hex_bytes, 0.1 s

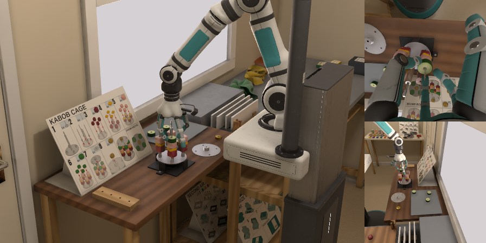R -39 903 1908, 0 100 1, -100 0 -9, 37, tips 0 -25 147, 104 -34 136, 16 22 147, -16 22 147, -98 -32 141. Base. Camera 1918, 0 41 91, 100 0 0

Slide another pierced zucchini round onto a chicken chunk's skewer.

7C0806727800800800BB580080080080D8007F37FD7F28008037F28007CE7F37DA800800800
